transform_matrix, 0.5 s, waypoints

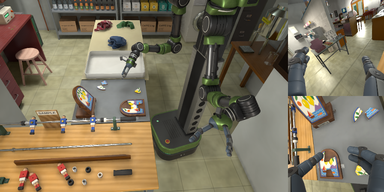R 526 -70 195, 52 15 -84, -32 -88 -36, 56, tips 0 -38 138, 12 34 135, -12 37 139. L 387 738 458, 79 58 -18, 47 -77 -42, 126, tips 0 75 145, 12 -74 147, -12 -74 147. Base. Camera 769 1010 1082, -26 -67 -70, -95 32 4
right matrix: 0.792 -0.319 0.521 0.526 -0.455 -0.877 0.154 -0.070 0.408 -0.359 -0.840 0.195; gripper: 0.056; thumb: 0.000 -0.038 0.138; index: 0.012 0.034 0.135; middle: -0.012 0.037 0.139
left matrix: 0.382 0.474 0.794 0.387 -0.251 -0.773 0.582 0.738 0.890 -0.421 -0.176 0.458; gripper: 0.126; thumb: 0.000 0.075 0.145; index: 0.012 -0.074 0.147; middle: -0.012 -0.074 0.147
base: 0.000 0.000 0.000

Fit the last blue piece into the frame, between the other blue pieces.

right matrix: 0.548 -0.670 0.500 0.589 -0.781 -0.625 0.019 -0.168 0.300 -0.401 -0.866 0.124; gripper: 0.037; thumb: 0.000 -0.027 0.129; index: 0.012 0.027 0.130; middle: -0.012 0.027 0.131
left matrix: 0.382 0.474 0.793 0.387 -0.251 -0.773 0.583 0.738 0.890 -0.421 -0.176 0.457
